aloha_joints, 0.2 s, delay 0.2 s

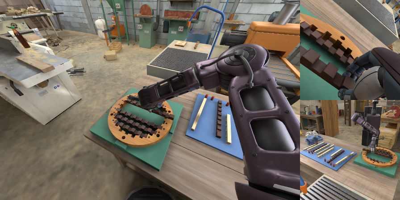R joints 110 12 -125 107 65 -71 130, 509 -4 97, 3 8 -100, 90 -44 -1, 16, tips 12 24 104, 20 53 105, 6 53 105, -8 36 47, -18 35 43. Torso joints 591. Base. Camera 133 1 535, 71 1 -70, 2 -100 0
[1.929, 0.213, -2.177, 1.872, 1.138, -1.244, 2.267, 0.20, 0.012, 0.024, 0.104, 0.020, 0.053, 0.105, 0.006, 0.053, 0.105, -0.008, 0.036, 0.047, -0.018, 0.035, 0.043, 0.591, 0.000, 0.000, 0.000]

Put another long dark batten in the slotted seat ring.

[1.886, 0.091, -2.146, 1.797, 1.157, -1.256, 2.297, 0.01, 0.013, 0.033, 0.102, 0.019, 0.048, 0.104, 0.005, 0.048, 0.103, -0.008, 0.036, 0.047, -0.018, 0.034, 0.043, 0.591, 0.000, 0.000, 0.000]
